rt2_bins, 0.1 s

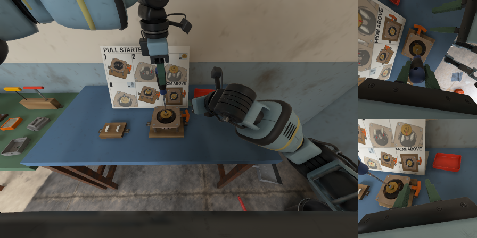R 560 -69 156, 73 29 -62, 36 -93 0, 40. L 568 57 256, 1 -1 -100, -98 -17 -1, 33. Base. Head 0 50. Camera 203 0 473, 64 0 -76, 0 -100 0

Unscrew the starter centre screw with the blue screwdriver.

0 128 128 128 128 128 128 163 128 128 129 128 127 105 200 128 128 128 128 128
